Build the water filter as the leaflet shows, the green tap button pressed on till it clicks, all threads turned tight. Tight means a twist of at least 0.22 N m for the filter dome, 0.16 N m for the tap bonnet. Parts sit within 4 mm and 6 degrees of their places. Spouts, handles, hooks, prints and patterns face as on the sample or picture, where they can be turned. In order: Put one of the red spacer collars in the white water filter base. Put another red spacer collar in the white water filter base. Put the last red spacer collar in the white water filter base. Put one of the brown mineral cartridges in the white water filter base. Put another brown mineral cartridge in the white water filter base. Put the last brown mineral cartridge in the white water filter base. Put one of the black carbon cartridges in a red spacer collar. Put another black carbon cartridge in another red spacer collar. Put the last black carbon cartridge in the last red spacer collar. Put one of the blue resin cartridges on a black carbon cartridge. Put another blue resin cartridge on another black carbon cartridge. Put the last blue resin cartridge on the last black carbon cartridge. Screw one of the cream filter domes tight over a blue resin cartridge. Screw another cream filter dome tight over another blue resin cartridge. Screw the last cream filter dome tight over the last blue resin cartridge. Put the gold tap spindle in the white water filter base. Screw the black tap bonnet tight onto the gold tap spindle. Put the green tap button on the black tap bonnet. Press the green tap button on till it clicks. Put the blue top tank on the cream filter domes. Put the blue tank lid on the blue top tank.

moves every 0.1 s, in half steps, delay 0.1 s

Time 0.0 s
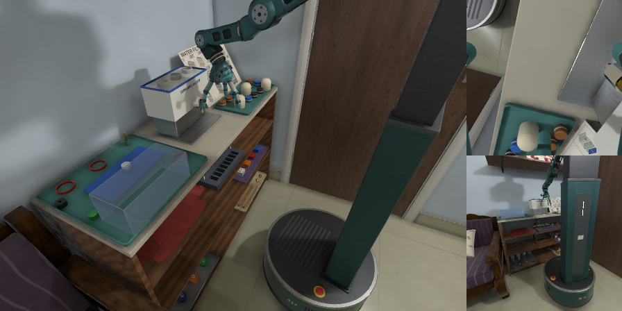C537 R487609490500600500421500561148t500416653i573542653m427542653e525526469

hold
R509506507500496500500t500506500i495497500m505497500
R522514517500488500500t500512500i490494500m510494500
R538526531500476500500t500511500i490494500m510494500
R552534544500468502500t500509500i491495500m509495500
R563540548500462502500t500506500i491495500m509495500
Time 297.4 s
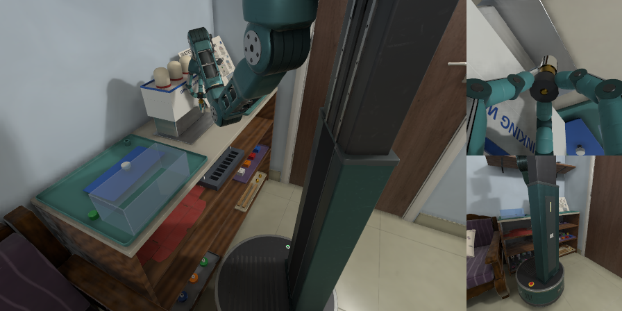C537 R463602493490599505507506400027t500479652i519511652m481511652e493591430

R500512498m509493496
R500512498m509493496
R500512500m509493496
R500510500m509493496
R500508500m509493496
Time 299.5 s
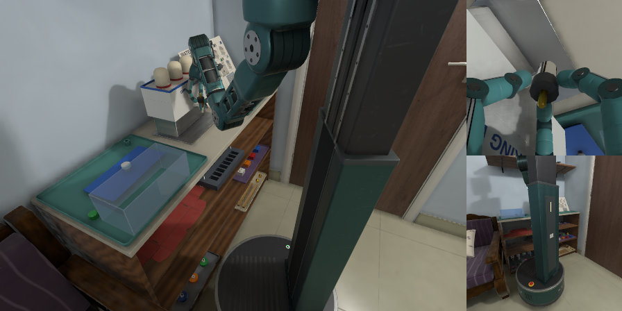C537 R463607493490599505507506400034t500475653i522513652m478513653e494593428

R500498500500500498500t500492500
hold
hold
Rt500499500
R502502500497504504500
R504506499490512513500
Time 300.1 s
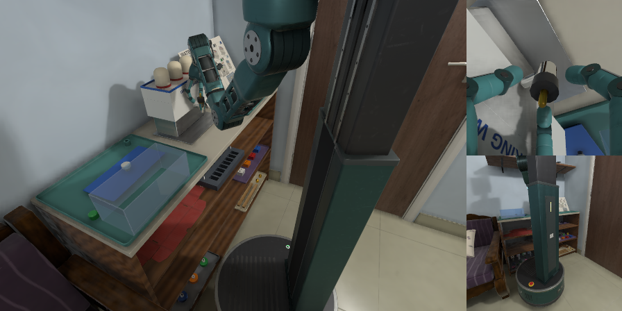C537 R463606493491600505507505400053t500465653i530517652m470517653e493593428

R506510499484518520500
R508512499483520522500
R508510499485520522500
R506510497485520522500
R506510497487520522500
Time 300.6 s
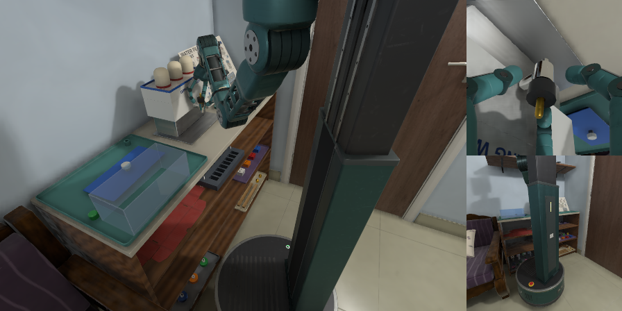C537 R464609492475597495493493400053t500465653i530517652m470518653e498593430

R506512497487518524500
R504510498489518524500
R504510498489520524500
R503510496491520525500
R503510496491518525500
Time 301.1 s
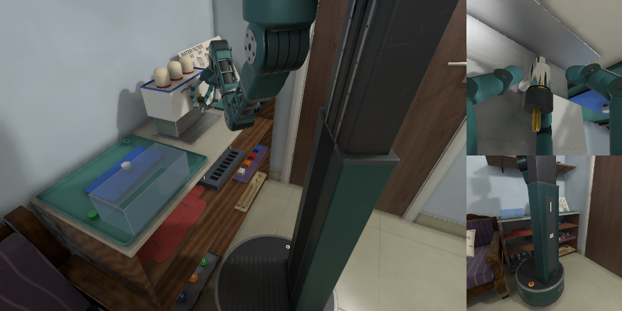C537 R465611491454588491479479405053t500465653i530517652m470518653e504595429

R501512496493518525500
R501512496493520527500
R504510501495516521500
R512504513
R513500523
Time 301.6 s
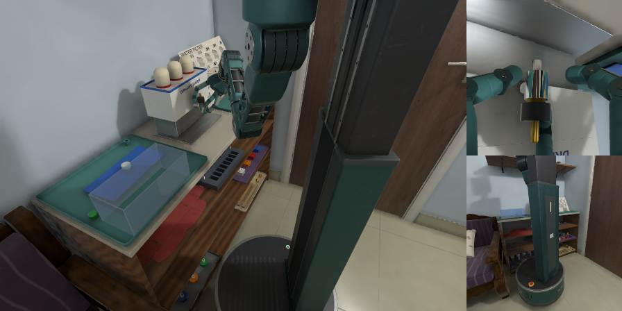C537 R465614491434575495469467411053t500465653i530517652m470518653e510600424

R512498529
R516498530
R526498527m504498499
R534498516m505497498
R539498503m507496498
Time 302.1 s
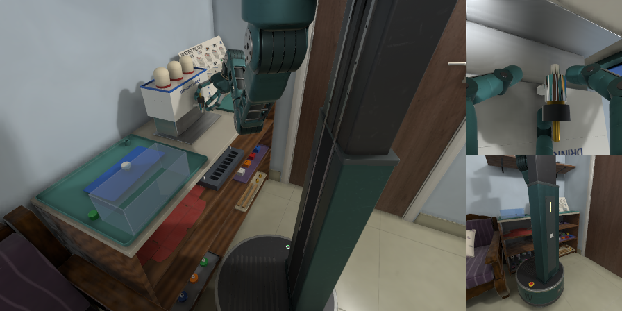C537 R468614497434575495469467411057t500465653i530517652m465520654e511598428

R537500487m508495497
R528500470m508495497
R515500462
R503502459
R490500467m499501501
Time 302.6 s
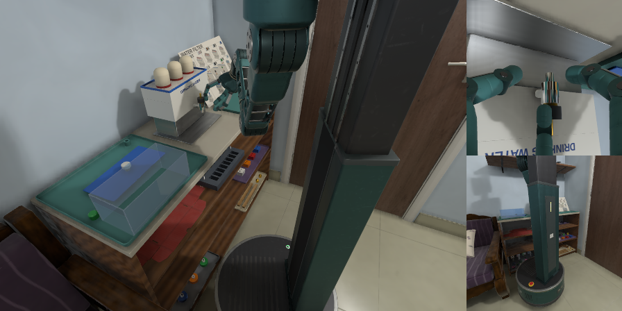C537 R476614494434575495468466411051t500465653i530517652m473515651e515600426

R481502474m497502502
R473502481m495503503
R467502492m492504503
R462500505500500500500m491505503
R466500520m490506503
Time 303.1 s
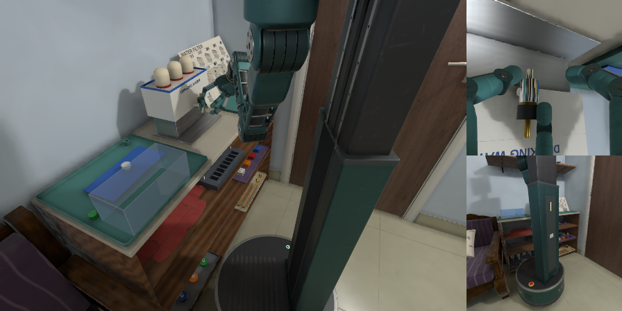C537 R472614488434575495469467411049t500465653i530517652m476514651e513602421

R476500533m490506503
R491498539m493504501
R505498536
R514498530m500500499
R521500522m502499499
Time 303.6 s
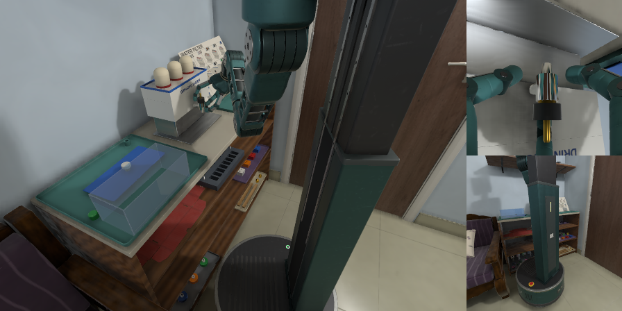C537 R467614494434575495469466411058t500465653i530517652m464521654e511599426

R528500515m505497499
R533500502m507496499
R535500489m509495498
R529500474m510494498
R519500459m510494497
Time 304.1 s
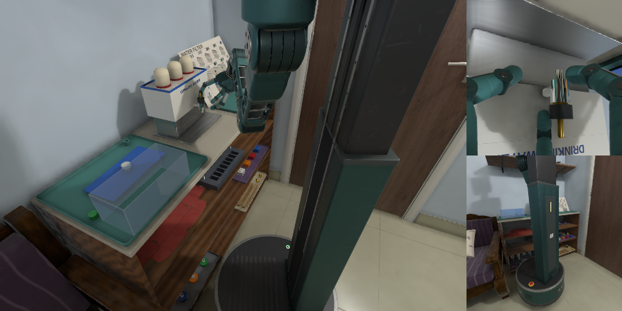C537 R473614498434575496468467411059t500465653i530517652m463521654e514598428

R502502451m508495498
R489502459m503498500
R480500472m498501501
R474502483m495503502
R469502494m493504502
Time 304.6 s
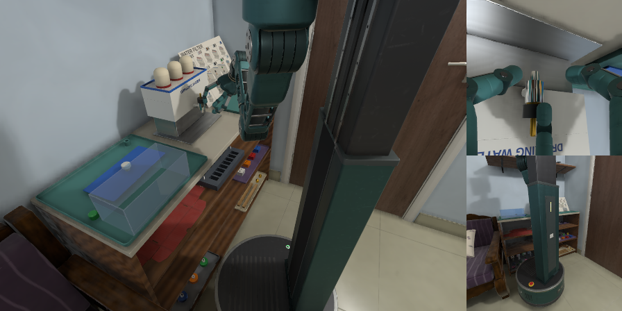C537 R474614489434575496468467411049t500465653i530517652m476514650e514602422

R464502505m491505503
R466500518m490506503
R474500532m488507504
R487500542m491505502
R503498540
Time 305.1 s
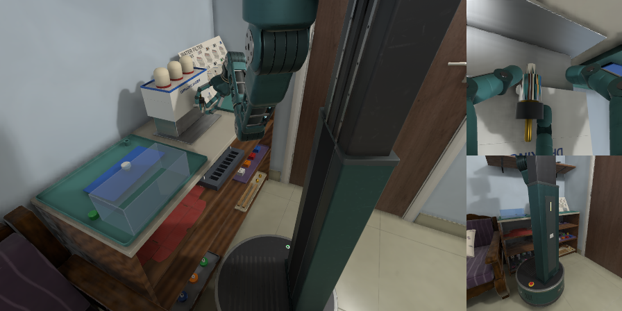C537 R467614490434575495470467411055t500465653i530517652m468518653e511601423

R514498530
R521498523m502499499
R526498513m504498499
R531500502m506497499
R533500490m508496498
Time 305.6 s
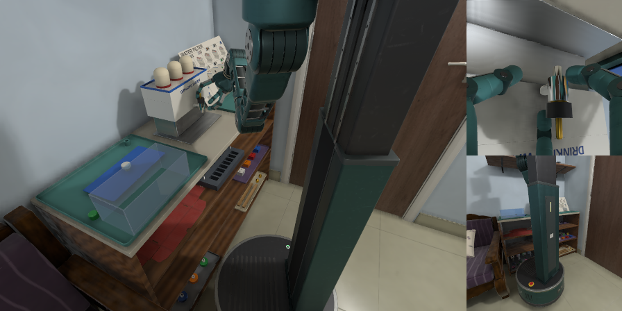C537 R470614498434575495469467411060t500465653i530517652m462522654e512598428

R529500476m510495498
R520502469m511494498
Rm510494498
R497504480m507496498
Rm501500500
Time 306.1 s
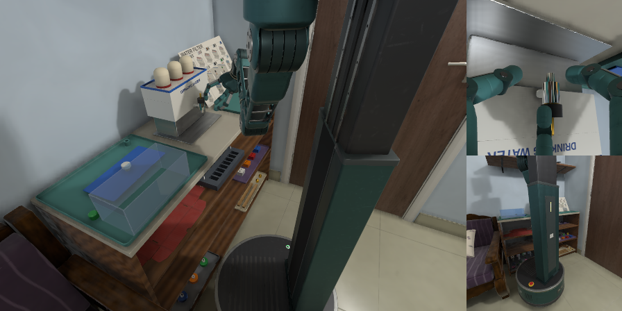C537 R476614495433574496468466412052t500465653i530517652m471517652e515600426

Rm498501501
Rm496502502
R500500498m495503502
R498498484m495503501
R494498472m495503501
